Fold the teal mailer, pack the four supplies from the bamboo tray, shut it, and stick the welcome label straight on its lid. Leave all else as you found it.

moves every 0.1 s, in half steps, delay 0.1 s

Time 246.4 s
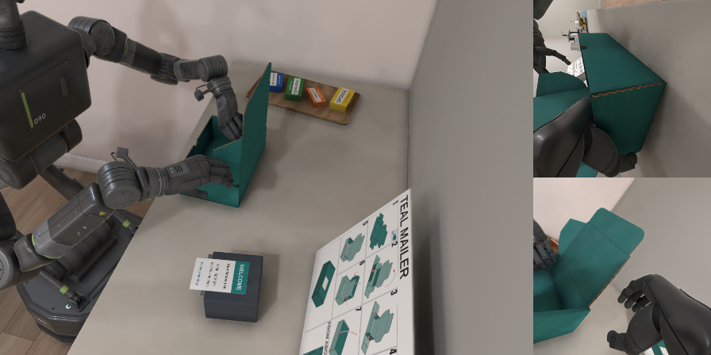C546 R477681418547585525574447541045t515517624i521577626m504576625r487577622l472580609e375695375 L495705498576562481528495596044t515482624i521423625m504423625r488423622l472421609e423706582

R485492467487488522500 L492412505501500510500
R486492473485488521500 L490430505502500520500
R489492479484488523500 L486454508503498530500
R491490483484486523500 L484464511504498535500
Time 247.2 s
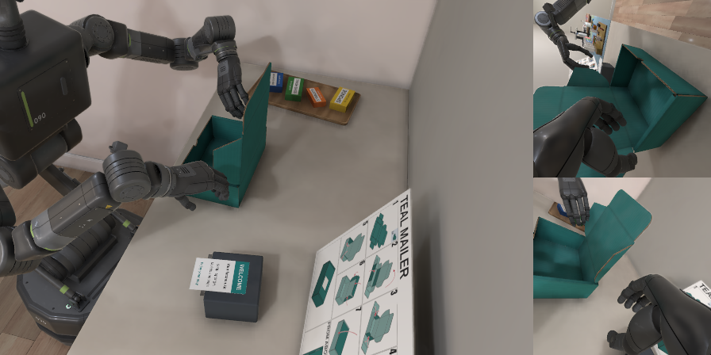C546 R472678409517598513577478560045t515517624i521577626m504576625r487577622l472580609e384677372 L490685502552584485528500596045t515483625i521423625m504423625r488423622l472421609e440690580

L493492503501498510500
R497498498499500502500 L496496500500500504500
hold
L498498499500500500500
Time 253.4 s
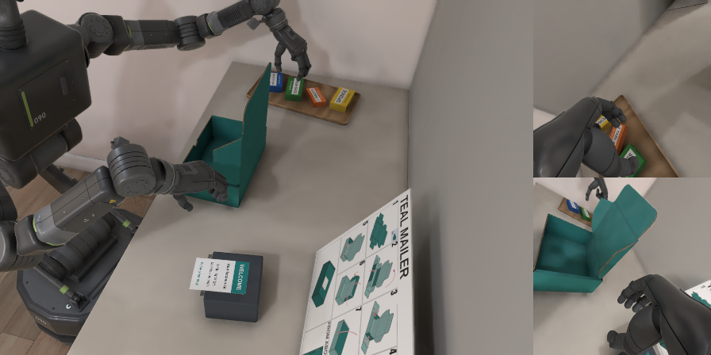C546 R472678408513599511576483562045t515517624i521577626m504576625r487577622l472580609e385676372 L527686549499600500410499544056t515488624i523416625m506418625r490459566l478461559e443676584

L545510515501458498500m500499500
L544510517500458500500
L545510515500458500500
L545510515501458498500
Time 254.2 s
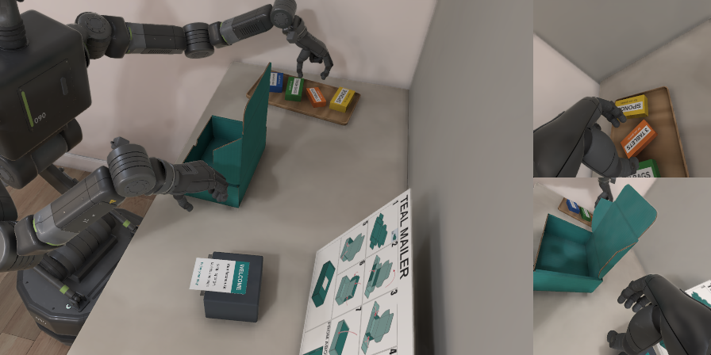C546 R472678408513599511576483562045t515517624i521577626m504576625r487577622l472580609e385676372 L545692556500600500401500489057t515489624i523417625m506417625r490459566l478461559e452676572

L521532508501478498500
L511532504
L503526502502494501500
L500514500
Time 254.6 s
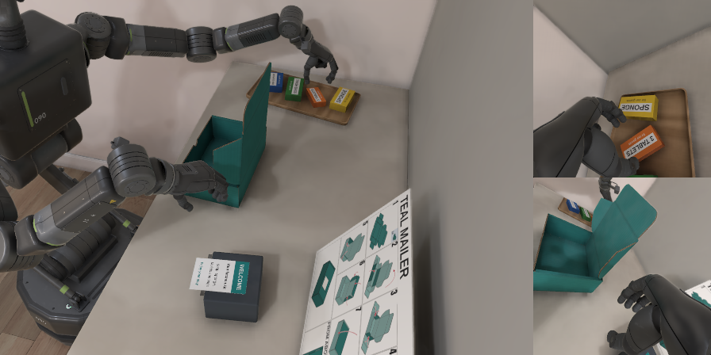C546 R472678408513599511576483562045t515517624i521577626m504576625r487577622l472580609e385676372 L549698557500600500403500477057t515489624i523417625m506417625r490459566l478461559e453677569

hold
hold
L496496500
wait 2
L496506500
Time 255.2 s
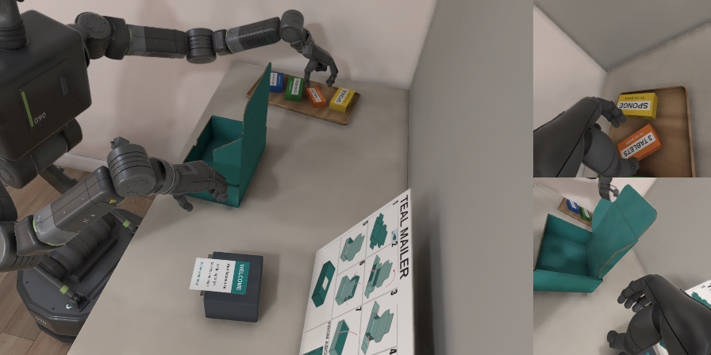C546 R472678408513599511576483562045t515517624i521577626m504576625r487577622l472580609e385676372 L550700557500600500403500476057t515489624i523417625m506417625r490459566l478461559e453677569

L496516500
L495528501
L496534502498498499500
L496534502
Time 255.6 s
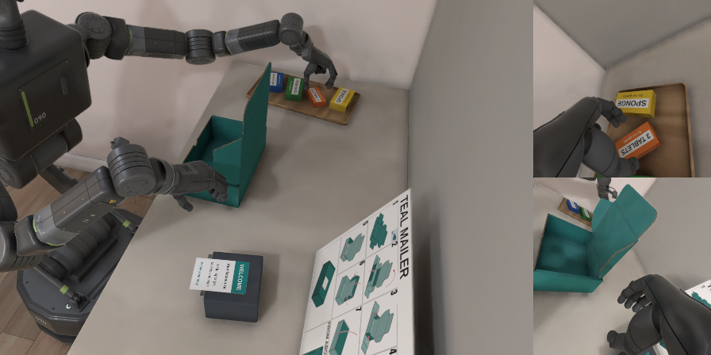C546 R472678408513599511576483562045t515517624i521577626m504576625r487577622l472580609e385676372 L549704558499600500403500476057t515489624i523417625m506417625r490459566l478461559e452680569

L496530500
L497524498
L497522498
L498516499
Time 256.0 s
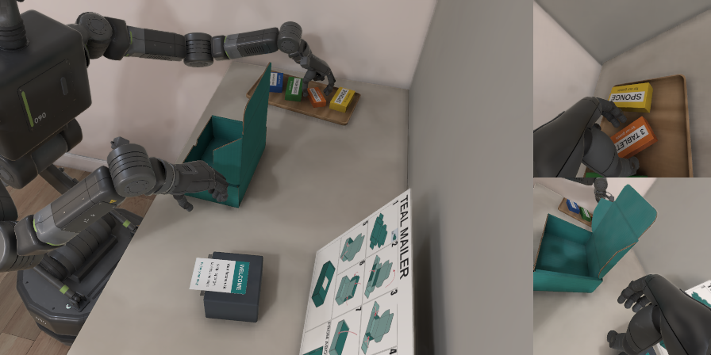C546 R472678408513599511576483562045t515517624i521577626m504576625r487577622l472580609e385676372 L549710558500600500403500475057t515489624i523417625m506417625r490459566l478461559e451682570

L497512501
hold
hold
L498496499
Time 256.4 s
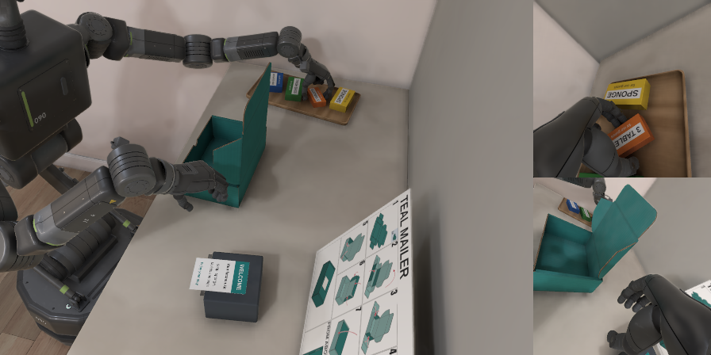C546 R472678408513599511576483562045t515517624i521577626m504576625r487577622l472580609e385676372 L549713558500600500403500475057t515489624i523417625m506417625r490459566l478461559e450683570

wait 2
Lt500495500i500505500m500505500
hold
Li500505500m500505500
Lt500496500i500505500m500505500
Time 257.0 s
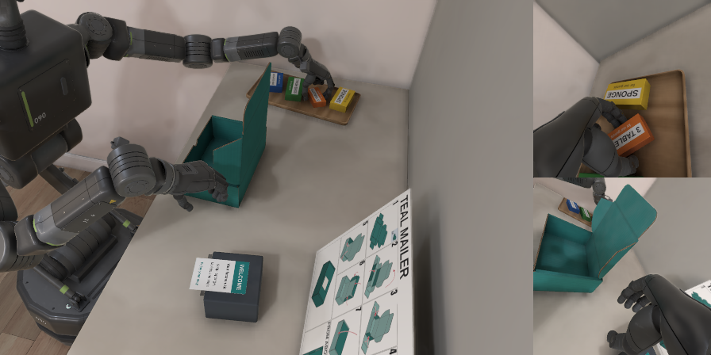C546 R472678408513599511576483562045t515517624i521577626m504576625r487577622l472580609e385676372 L549713558500600500403500475049t515485624i523421625m506421625r490459566l478461559e451683570

Lt500496500i500505500m500505500
Lt500496500m500505500
Lt500496500i500504500m500505500
Lt500501500i500504500m500502500
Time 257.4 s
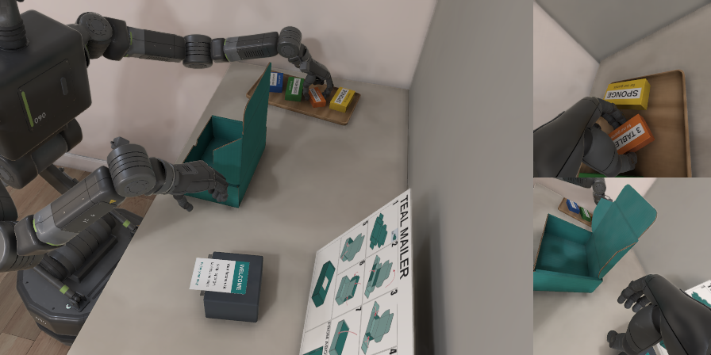C546 R472678408513599511576483562045t515517624i521577626m504576625r487577622l472580609e385676372 L549713558500600500403500475040t515482625i523427625m506427626r490459566l478461559e451683570

Lt500499500i500499500
Lt500495499i500501500m500502499r500500499
Lt501489498i500502499m500504498r500500497l501499498
Lt501487498i500505499m500506498
Lr500500497l501499497
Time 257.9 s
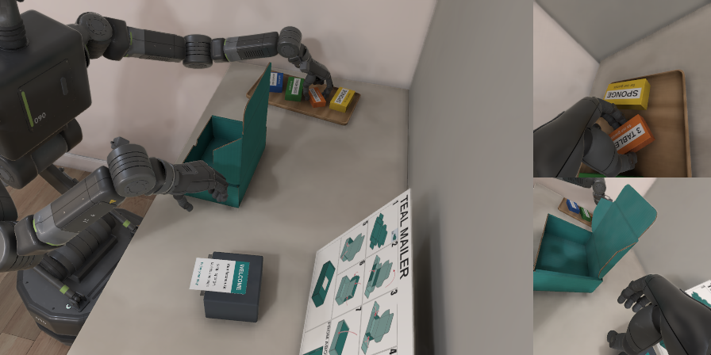C546 R472678408513599511576483562045t515517624i521577626m504576625r487577622l472580609e385676372 L549713558500600500403500475039t516480624i524427625m506427625r490459564l479461558e451683570

Lt500489498i499505499r500500497
Ll500500498
Lr500500497l500500498
hold
Lr500499497l500499498
hold
Lr500499497l500499498
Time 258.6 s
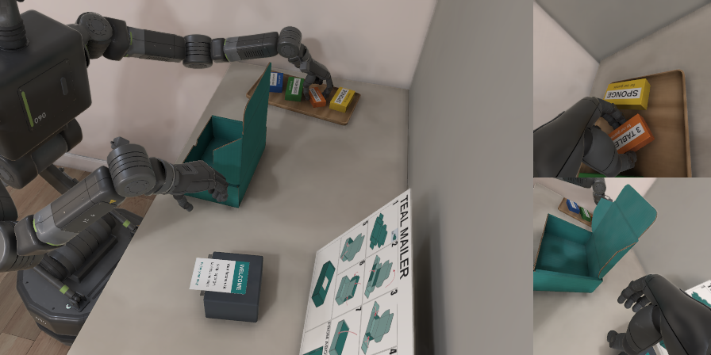C546 R472678408513599511576483562045t515517624i521577626m504576625r487577622l472580609e385676372 L549713558500600500403500475038t515480624i523427625m506427625r490459559l478459553e451683570

L496492500
L496486500
L498472499r500499499l500499498
L498458499
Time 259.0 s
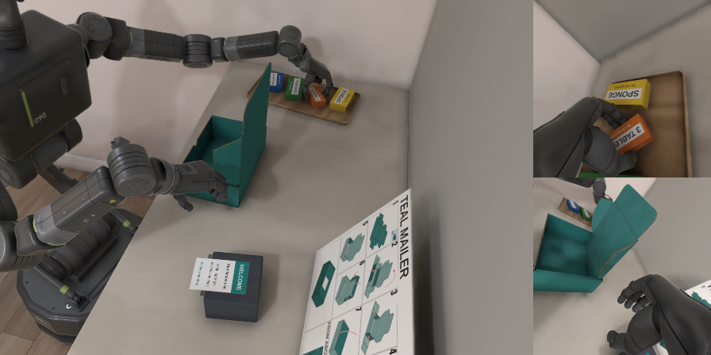C546 R472678408513599511576483562045t515517624i521577626m504576625r487577622l472580609e385676372 L549711558500600500403500475038t515480624i523427625m506427625r490458557l478459552e451682570

L493440496501502498500
L483430494501504498500
L465424488500510500500
L444428480500516500500
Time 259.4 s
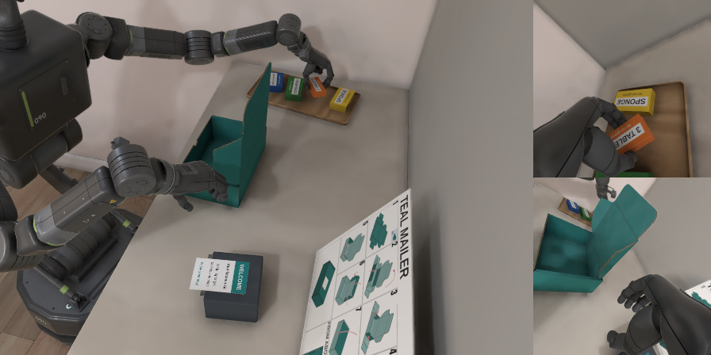C546 R472678408513599511576483562045t515517624i521577626m504576625r487577622l472580609e385676372 L546699557500600500402500478038t515480624i523427625m506427625r490458556l478458551e451679571

L423440473500522500500
L406452467500526500500
L393462461499528502500e454496561
L390470455499528502500e452492560
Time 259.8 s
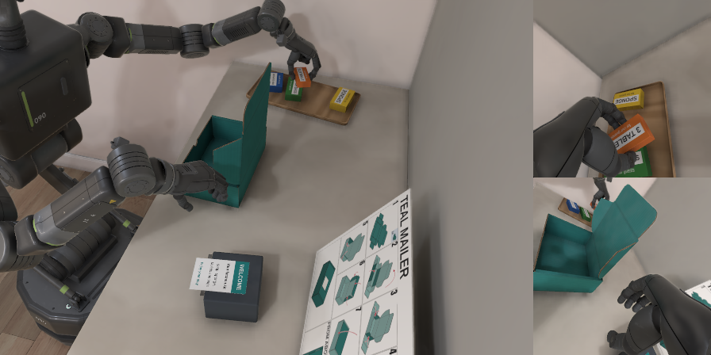C546 R471678408513599511576483562045t515517624i521577626m504576625r487577622l472580609e385676372 L530689551501600500400501494038t515480624i523427625m506427625r490458556l478458551e444679582

L390478450501528503500
L391484444501526503500
L394490439499524502500
L396494433499522502500
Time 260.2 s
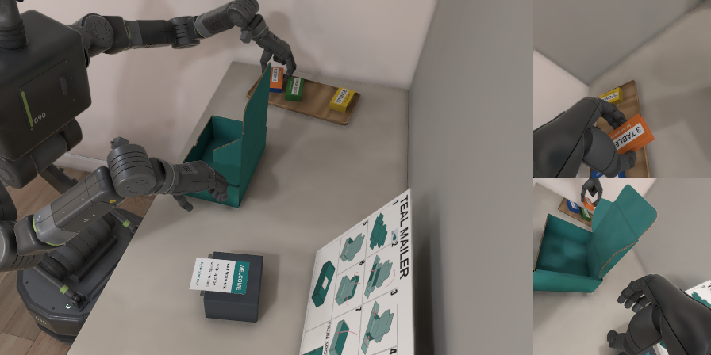C546 R471678408513599511576483562045t515517624i521577626m504576625r487577622l472580609e385676372 L510686541501600501401501511038t515480624i523427625m506427625r490458556l478458551e436677591

L402498427499520502500
L413498420499518502500
L426498409499516502500
L441498400499512502500
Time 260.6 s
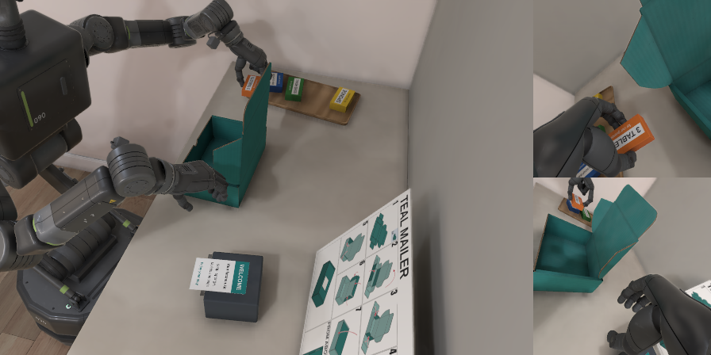C546 R471678408513599511576483562045t515517624i521577626m504576625r487577622l472580609e385676372 L493686526501600501403500523038t515480624i523427625m506427625r490458556l478458551e436679590

L452498390499508502500e557510436
L460498383499506502500e563490433
L465496383e564476431
L468498383500504500500e564474424
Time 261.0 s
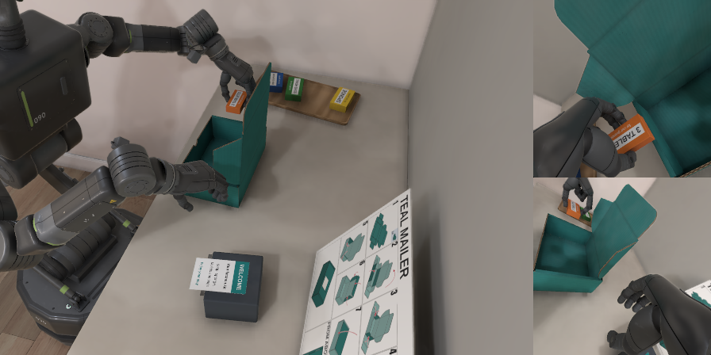C546 R472678408513599511576483562045t515517624i521577626m504576625r487577622l472580609e385676373 L485686505500600501404500527038t515480624i523427625m506427625r490458556l478458551e448679577

L469500381e562470416
L471500380e558464411
L471500380e554456406
L472500383e545450406
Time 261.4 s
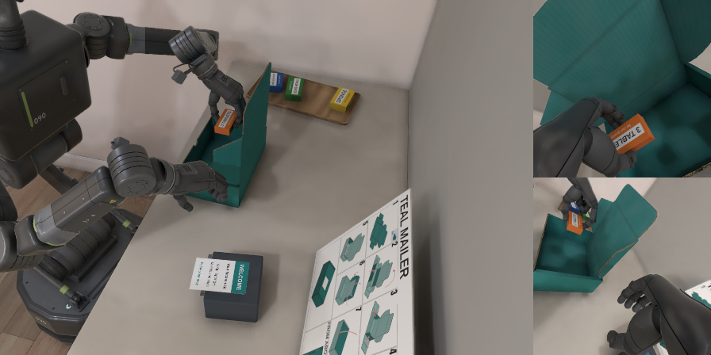C546 R472678408513599511576483562045t515517624i521577626m504576625r487577622l472580609e385676372 L479687482500600501404500528038t515480624i523427625m506427625r490458556l478458551e459672560

L472502390e536450409
L477500402e525458415
L482500424e517466433
L488500446e512474453
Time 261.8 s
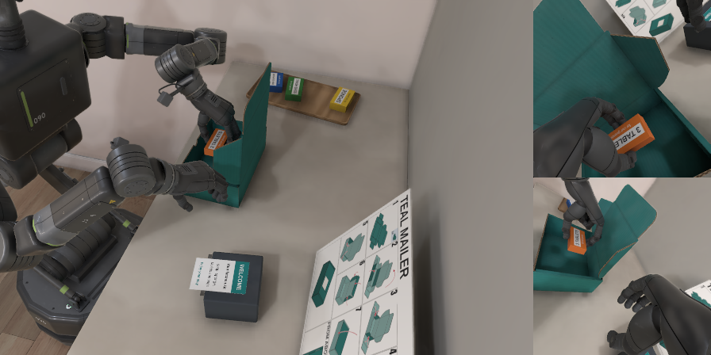C546 R471678408513599511576483562045t515517624i521577626m504576625r487577622l472580609e385676372 L475687462500600501404500528038t515480624i523427625m506427625r490458556l478458551e464663543

L491498469
hold
hold
L499496502498500499500
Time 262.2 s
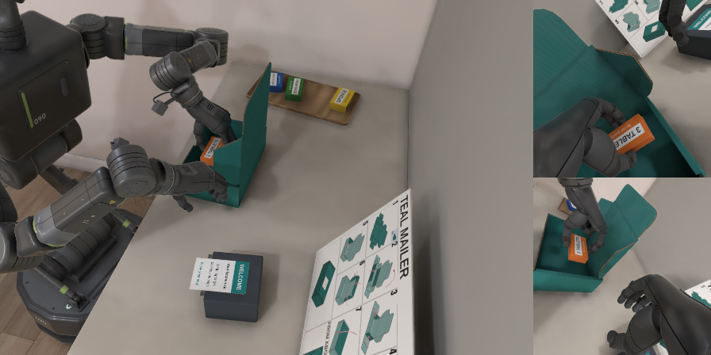C546 R471678408513599511576483562045t515517624i521577626m504576625r487577622l472580609e385676372 L474688458500600501404500528038t515480624i523427625m506427625r490458556l478458551e465661540

R497498501
L499500502
L497510501
L497522501
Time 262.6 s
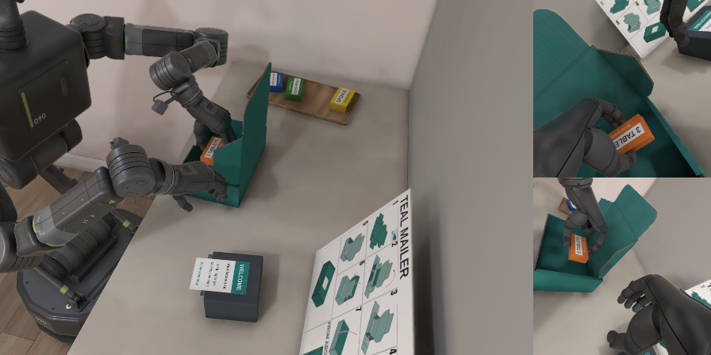C546 R471678408513599511576483562045t515517624i521577626m504576625r487577622l472580609e385676372 L474688458500600500404500528038t515480624i523427625m506427625r490458556l478458551e465662540

L499542502
L501558503
L499570502
L497572501
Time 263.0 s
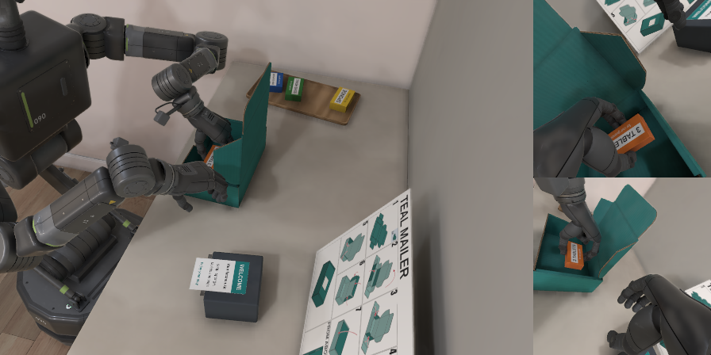C546 R471678408513599511576483562045t515517624i521577626m504576625r487577622l472580609e385676372 L474699458500600500404500528038t515480624i523427625m506427625r490458556l478458551e464667542

L497564501e493528508
L497554501e494520506
L500540500
L498530499
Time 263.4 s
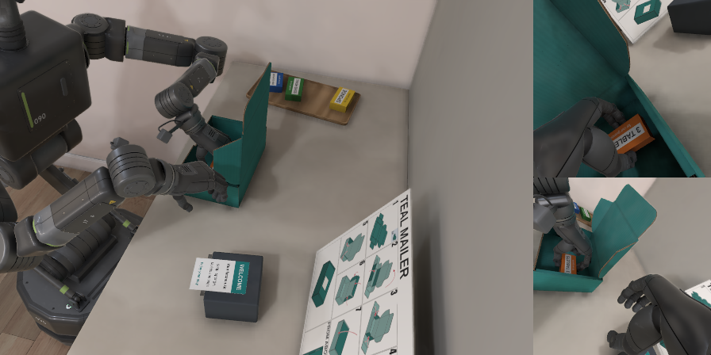C546 R471678408513599511576483562045t515517624i521577626m504576625r487577622l472580609e385676372 L474710458500600500404500528038t515480624i523427625m506427625r490458556l478458551e463672543

L499520502
L497512501
L499504502
hold
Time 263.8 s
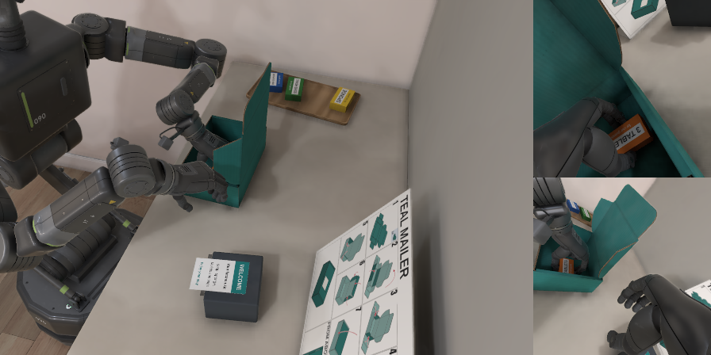C546 R471678408513599511576483562045t515517624i521577626m504576625r487577622l472580609e385676372 L474713458500600500404500528038t515480624i523427625m506427625r490458556l478458551e463674543

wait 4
L499498502
hold
L499498502
hold
hold
Lt500495499i500503500m500503499
Lt500501500i500501500m500501500
Li500499500m500499500
Lt500501500i500498500m500498500
Lt500501500i500497500m500497500
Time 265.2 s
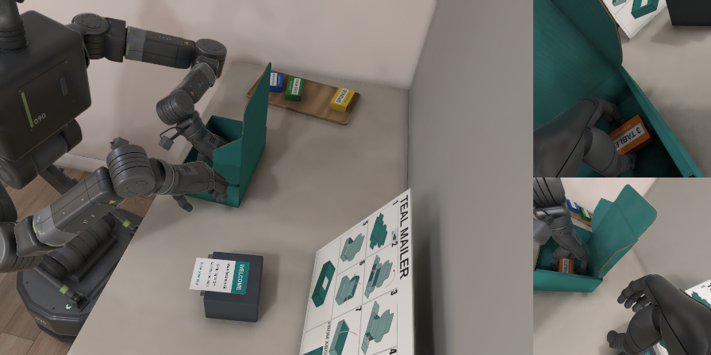C546 R471678408513599511576483562045t515517624i521577626m504576625r487577622l472580609e385676372 L474713459500600500404500528042t515482624i523425625m506425625r490458556l478458551e462674544

Lt500502500i500497500m500497500
Lt500508500i500491500m500491500r500501502l500502503
Lt500512500i500488500m500488500r500502506
Ll501502506
Lr500501503l500500504
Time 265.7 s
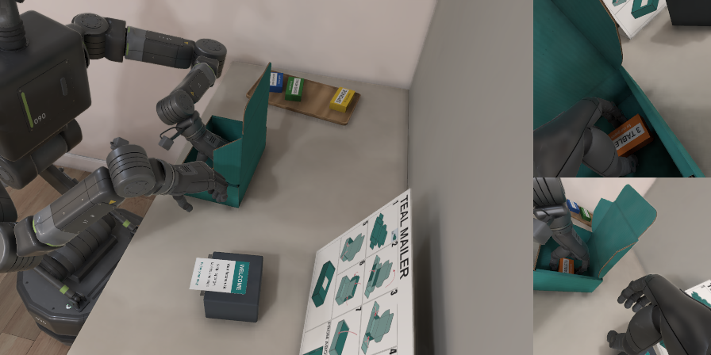C546 R471678408513599511576483562045t515517624i521577626m504576625r487577622l472580609e385676372 L474713459500600500404500528061t515491624i523415625m506415625r490459560l478460553e463674544

Lm500498500r500500502l501500503
Lr500500502l500500502
hold
Lr500500502l500500502
Lr500500502
